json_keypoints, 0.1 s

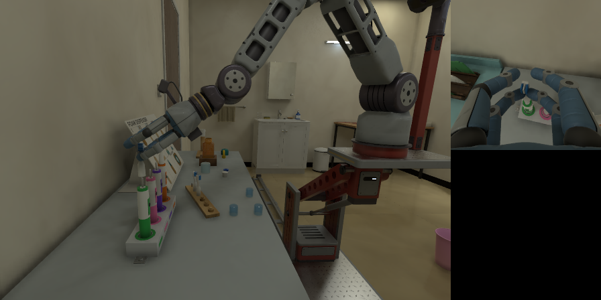R 502 -735 239, 19 -82 -55, -98 -20 -4, 16, tips 18 -16 147, 18 16 146, -18 7 143, -18 -8 143. Camera 1013 -575 347, -98 6 -21, 5 100 2
{"arm": {"points": [479.2, -636.8, 304.9, 519.8, -731.0, 240.1, 484.6, -738.3, 238.7], "thumb": [18.4, -16.2, 146.6], "index": [18.4, 15.8, 146.2], "middle": [-18.4, 7.4, 143.0], "ring": [-18.4, -8.0, 143.4]}}

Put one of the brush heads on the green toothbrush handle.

{"arm": {"points": [478.0, -637.4, 296.0, 519.5, -731.2, 231.1, 484.2, -738.7, 229.5], "thumb": [18.4, -16.1, 146.3], "middle": [-18.4, -8.7, 134.6], "ring": [-18.4, 8.3, 134.7]}}
